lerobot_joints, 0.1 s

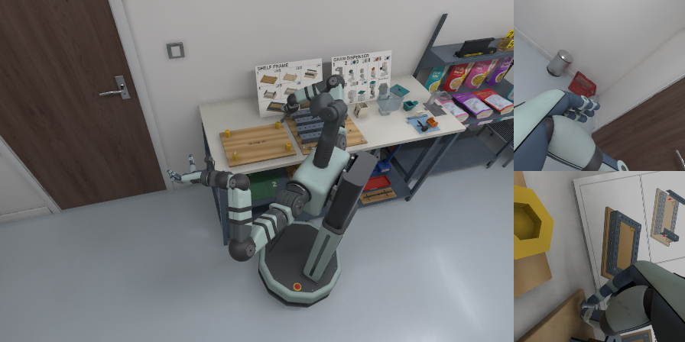R joints 150 46 14 118 63 20 -20, 445 -453 848, -16 -36 -92, 90 -43 1, 0, tips 13 29 104, 14 46 105, 6 36 61, -8 34 54. L joints 159 83 79 125 85 21 61, 463 395 1181, 93 -38 -5, -34 -88 34, 81, tips 13 10 103, 18 -89 104, 3 -89 105, -11 -90 102. Torso joints 599. Base. Camera -173 888 2081, 33 -55 -77, -83 -56 4
{"right_j1.pos": 149.7, "right_j2.pos": 46.0, "right_j3.pos": 13.7, "right_j4.pos": 117.7, "right_j5.pos": 62.7, "right_j6.pos": 20.2, "right_j7.pos": -19.5, "right_grip.pos": 0, "right_thumb_x.pos": 12.9, "right_thumb_y.pos": 29.1, "right_thumb_z.pos": 104.2, "right_index_x.pos": 13.6, "right_index_y.pos": 46.0, "right_index_z.pos": 105.2, "right_middle_x.pos": 5.7, "right_middle_y.pos": 36.3, "right_middle_z.pos": 61.2, "right_ring_x.pos": -8.4, "right_ring_y.pos": 33.9, "right_ring_z.pos": 54.5, "left_j1.pos": 158.6, "left_j2.pos": 82.6, "left_j3.pos": 79.3, "left_j4.pos": 124.7, "left_j5.pos": 84.7, "left_j6.pos": 20.7, "left_j7.pos": 60.9, "left_grip.pos": 100, "left_thumb_x.pos": 12.6, "left_thumb_y.pos": 10.3, "left_thumb_z.pos": 103.3, "left_index_x.pos": 17.7, "left_index_y.pos": -89.0, "left_index_z.pos": 104.3, "left_middle_x.pos": 3.4, "left_middle_y.pos": -89.5, "left_middle_z.pos": 105.3, "left_ring_x.pos": -10.6, "left_ring_y.pos": -90.1, "left_ring_z.pos": 102.1, "t1.pos": 598.9, "forward.pos": 0.0, "left.pos": 0.0, "turn_left.pos": 0.0}

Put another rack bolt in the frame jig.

{"right_j1.pos": 152.5, "right_j2.pos": 45.8, "right_j3.pos": 14.2, "right_j4.pos": 117.9, "right_j5.pos": 64.4, "right_j6.pos": 17.9, "right_j7.pos": -20.4, "right_grip.pos": 0, "right_thumb_x.pos": 12.8, "right_thumb_y.pos": 34.8, "right_thumb_z.pos": 102.9, "right_index_x.pos": 14.6, "right_index_y.pos": 40.0, "right_index_z.pos": 104.4, "right_middle_x.pos": 5.7, "right_middle_y.pos": 36.3, "right_middle_z.pos": 58.8, "right_ring_x.pos": -8.4, "right_ring_y.pos": 33.9, "right_ring_z.pos": 52.0, "left_j1.pos": 158.7, "left_j2.pos": 82.7, "left_j3.pos": 79.4, "left_j4.pos": 124.7, "left_j5.pos": 84.8, "left_j6.pos": 20.6, "left_j7.pos": 60.9, "left_grip.pos": 100, "left_thumb_x.pos": 12.6, "left_thumb_y.pos": 10.3, "left_thumb_z.pos": 103.3, "left_index_x.pos": 17.7, "left_index_y.pos": -89.0, "left_index_z.pos": 104.3, "left_middle_x.pos": 3.4, "left_middle_y.pos": -89.5, "left_middle_z.pos": 105.3, "left_ring_x.pos": -10.6, "left_ring_y.pos": -90.1, "left_ring_z.pos": 102.1, "t1.pos": 598.8, "forward.pos": 0.0, "left.pos": 0.0, "turn_left.pos": 0.0}
